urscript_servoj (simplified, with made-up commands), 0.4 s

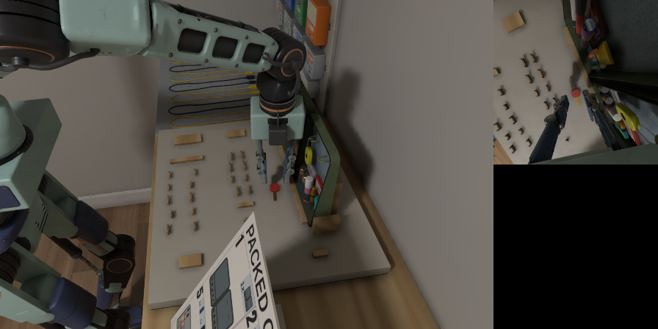R joints 45 61 59 89 -54 62 126, 580 -62 77, 1 6 -100, 99 -16 0, 36. Torso joints 408. Base. Camera 457 -605 618, 8 73 -68, 99 -15 -4
servoj([0.7851, 1.0621, 1.0376, 1.5604, -0.9390, 1.0791, 2.2037])
rq_move(189)
set_torso([0.408])
set_base([0.000, 0.000, 0.0000])

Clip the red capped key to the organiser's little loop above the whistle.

servoj([0.7693, 1.0820, 0.9995, 1.5700, -0.9637, 1.0349, 2.2180])
